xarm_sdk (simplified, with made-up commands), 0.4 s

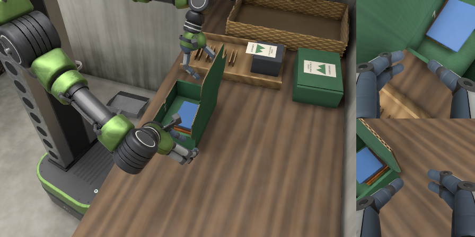R 655 -128 967, 37 61 -70, 86 -51 1, 39, tips 0 -29 145, 12 28 147, -12 28 146. L 533 191 946, 55 -20 -81, -72 -61 -34, 39, tips 0 29 145, 12 -27 147, -12 -27 146. Base. Camera 933 -601 1687, -36 56 -74, 84 54 0
right.set_servo_cartesian([654.9, -127.9, 967.1, 178.8, -45.8, 60.2])
right.set_gripper_position(265)
right.move_thumb(0.0, -28.7, 145.3)
right.move_index(11.5, 27.6, 146.7)
right.move_middle(-11.5, 27.9, 146.4)
left.set_servo_cartesian([533.0, 191.1, 946.2, -157.2, -28.5, -61.1])
left.set_gripper_position(260)
left.move_thumb(0.0, 28.7, 145.1)
left.move_index(11.5, -27.4, 146.6)
left.move_middle(-11.5, -26.7, 146.2)
base.move(0.0, 0.0, 0.0)

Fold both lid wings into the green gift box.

right.set_servo_cartesian([654.3, -127.9, 967.4, 178.8, -45.8, 60.2])
right.set_gripper_position(270)
right.move_index(11.5, 28.0, 146.6)
right.move_middle(-11.5, 27.6, 146.3)
left.set_servo_cartesian([561.4, 258.4, 964.8, -175.2, -45.1, -40.7])
left.set_gripper_position(264)
left.move_thumb(0.0, 29.1, 145.1)
left.move_index(11.5, -27.2, 146.5)
left.move_middle(-11.5, -26.8, 146.1)
base.move(-0.1, 0.1, 0.0)
